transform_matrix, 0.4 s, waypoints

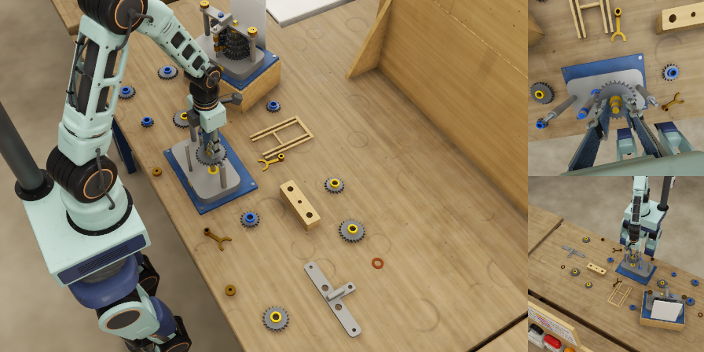R 364 115 144, -1 0 -100, 9 -100 0, 26. Base. Camera 22 -751 1301, 30 50 -81, 86 -51 0
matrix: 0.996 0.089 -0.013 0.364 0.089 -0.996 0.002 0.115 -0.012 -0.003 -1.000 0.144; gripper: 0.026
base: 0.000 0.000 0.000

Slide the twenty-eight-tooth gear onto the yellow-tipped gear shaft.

matrix: 0.996 0.089 -0.010 0.364 0.089 -0.996 0.003 0.115 -0.010 -0.004 -1.000 0.089; gripper: 0.000
